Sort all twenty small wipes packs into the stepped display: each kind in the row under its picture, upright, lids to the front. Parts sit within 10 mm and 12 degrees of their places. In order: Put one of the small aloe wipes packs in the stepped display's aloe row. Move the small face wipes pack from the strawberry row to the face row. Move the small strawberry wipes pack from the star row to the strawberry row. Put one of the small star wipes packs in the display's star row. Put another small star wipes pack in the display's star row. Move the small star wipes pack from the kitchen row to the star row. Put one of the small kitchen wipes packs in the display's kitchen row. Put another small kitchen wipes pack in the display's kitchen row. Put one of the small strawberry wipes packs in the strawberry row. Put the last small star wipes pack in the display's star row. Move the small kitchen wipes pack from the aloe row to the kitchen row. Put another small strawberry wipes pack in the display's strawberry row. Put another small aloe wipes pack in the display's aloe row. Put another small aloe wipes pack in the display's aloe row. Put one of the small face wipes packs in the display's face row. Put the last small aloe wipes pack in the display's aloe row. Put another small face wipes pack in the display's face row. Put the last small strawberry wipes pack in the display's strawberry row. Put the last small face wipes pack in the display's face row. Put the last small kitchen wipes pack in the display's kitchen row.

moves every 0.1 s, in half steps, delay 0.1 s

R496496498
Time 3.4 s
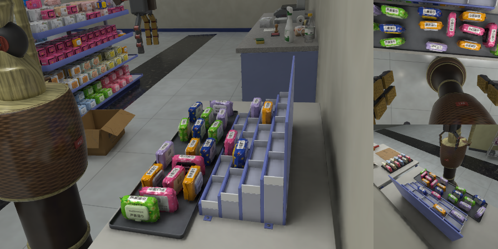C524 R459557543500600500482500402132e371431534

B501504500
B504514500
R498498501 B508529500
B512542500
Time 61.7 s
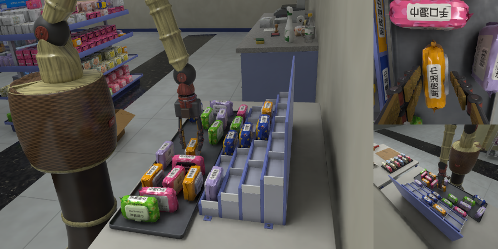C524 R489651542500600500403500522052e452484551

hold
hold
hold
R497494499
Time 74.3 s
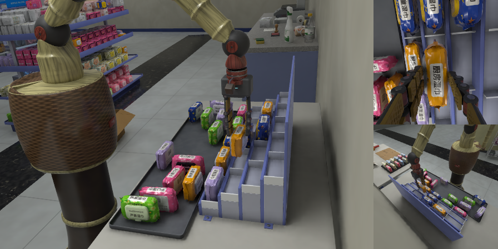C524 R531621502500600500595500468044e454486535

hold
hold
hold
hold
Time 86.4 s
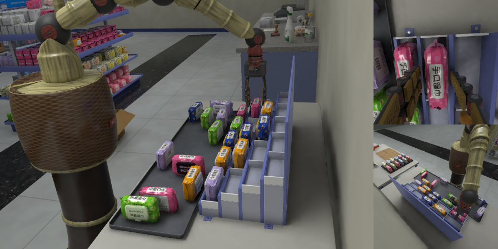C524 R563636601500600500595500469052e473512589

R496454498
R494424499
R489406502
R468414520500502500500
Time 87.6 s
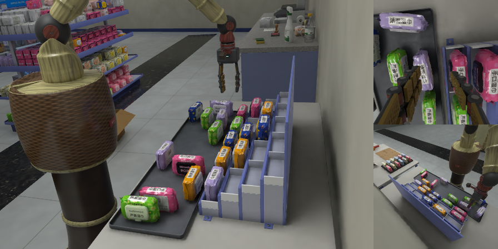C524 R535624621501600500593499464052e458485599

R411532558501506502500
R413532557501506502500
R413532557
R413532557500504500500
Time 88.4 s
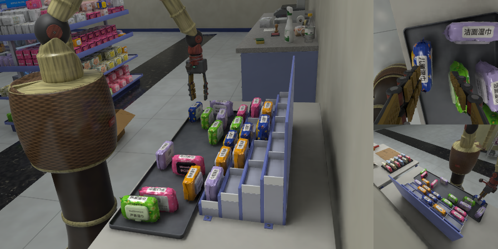C524 R498639646500600499591499458052e445483618

hold
R496498498
hold
R497496499
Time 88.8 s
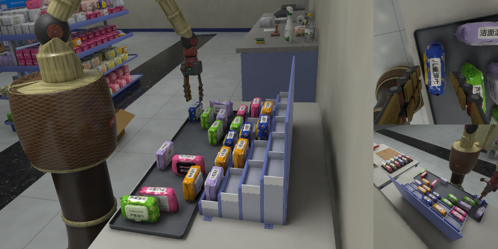C524 R496640647500600500590500457052e445483618

hold
hold
R497494499
hold
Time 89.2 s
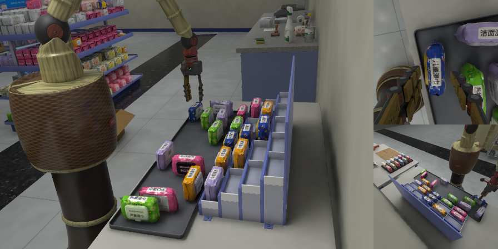C524 R496640647500600500590500457052e445483618

hold
R496496498
Re516502513
hold
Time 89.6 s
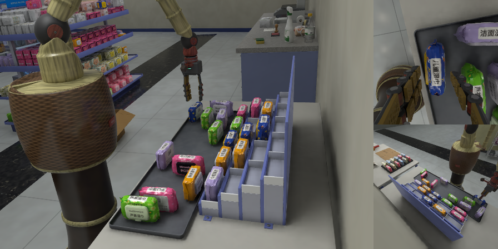C524 R496640647500600500590500457052e445483618

Re513504513
R496502498
R493518497
R494532499
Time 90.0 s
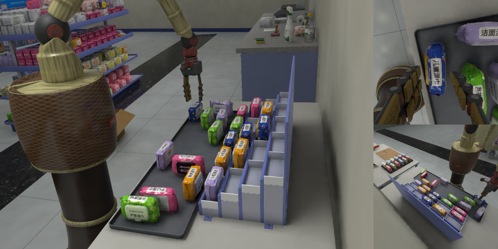C524 R495642647500600500590500457052e447483619

R497538499
R499538498
R498530497
R498518497
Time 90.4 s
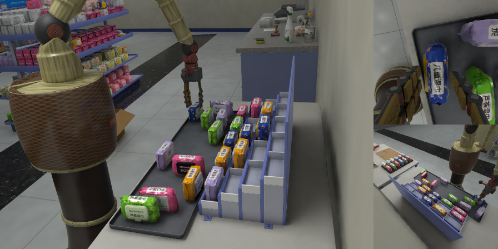C524 R495650647500600500590500457052e449489621

R497506499
hold
hold
hold
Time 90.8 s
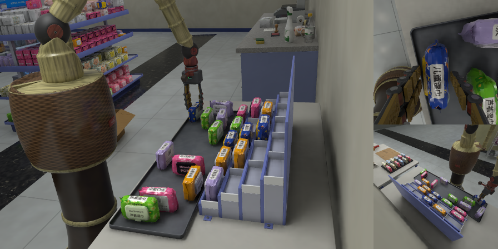C524 R495651647500600500590500457052e450490621

hold
hold
R498496497
hold
R498496497
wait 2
R499498498500500500489
hold
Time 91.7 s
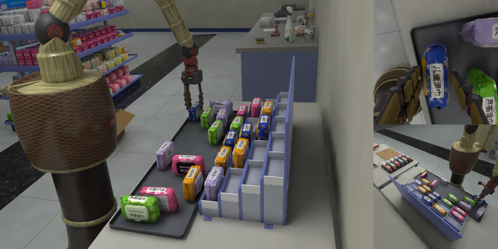C524 R495651647500600500590500457052e450490621

hold
hold
R496496498
hold
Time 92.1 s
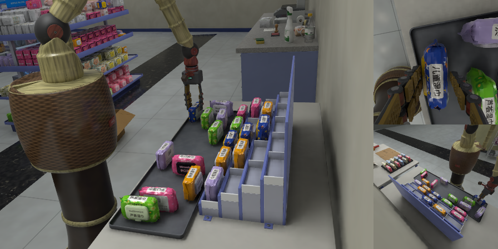C524 R495651647500600500590500457047e450491621

hold
hold
R497492499500500500497
R497484499
R499464498
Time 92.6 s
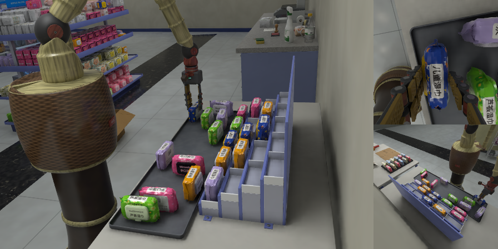C524 R495651647500600500590500457044e450490621

R499432498
R501402494
R504388488499500498500
R514392471
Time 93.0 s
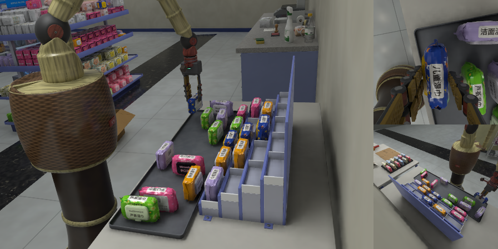C524 R496634646501600500590499457044e444477617

R531414442499498498500
R547438417498496497500
R554460402497496495500
R558470400498498494500
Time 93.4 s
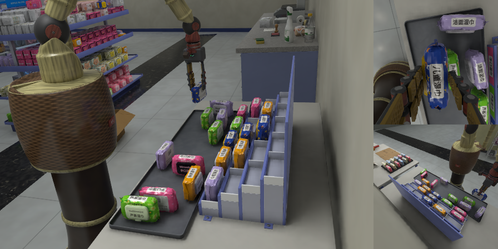C524 R503621634503600499591497459044e442470609

R555474399498498494500
R555474399498496494500
R554474398495496493500
R555474397495498493500
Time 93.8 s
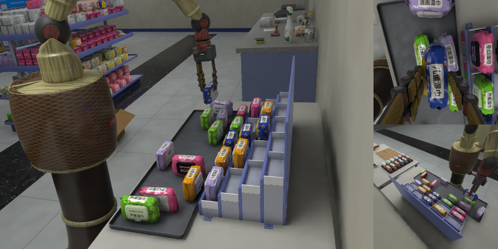C524 R515617614506600499592494461044e444467597

R556474398495498493500
R556476398497496492500
R556476398497496492500
R556474398
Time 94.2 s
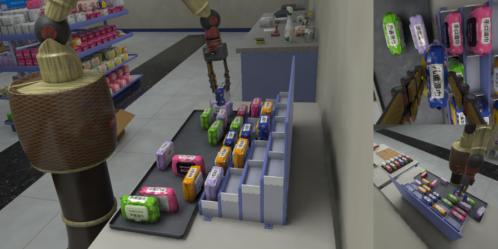C524 R527613593511599497592489463044e447467586

R555474399497498495500
R555476399495496493500
R555476399497496492500
R555474399497496492500
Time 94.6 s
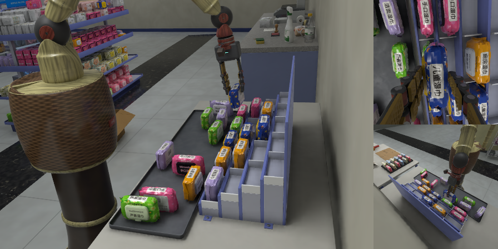C524 R539609572514599496593485465044e450469576

R554474398497498492500
R552476399495498493500
R555474399495498493500
R555476399495496493500
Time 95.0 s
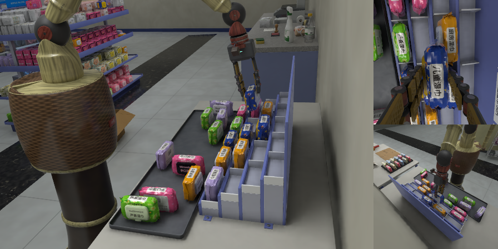C524 R551604552518598494593481468044e453472566

R555478399497496492500
R550484407
R540494424498498494500
R525502449
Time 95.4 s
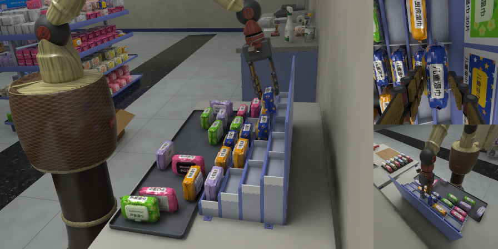C524 R562601532521597494593478470044e457479556

R510502476
hold
hold
R497494502499500498500
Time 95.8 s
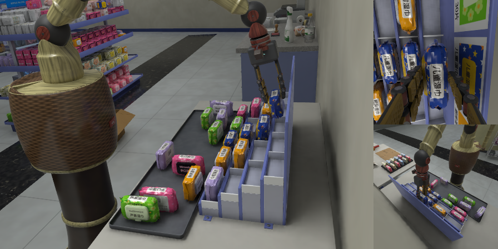C524 R565602527523597493593476470044e459482552

hold
R497502499
R499520498
R500536500
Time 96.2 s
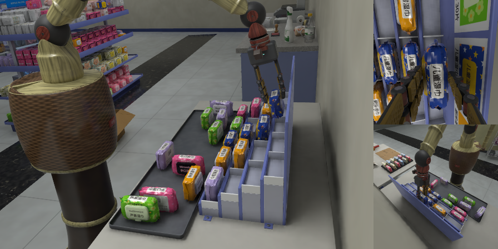C524 R565603527523597493592476471044e459482553

R502544499500502500500
R503542498
R503536498499500498500
R499532498
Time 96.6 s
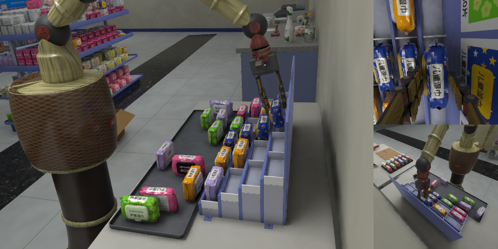C524 R566613527523597493592476470044e462488552

R499522498
R499516498
hold
hold
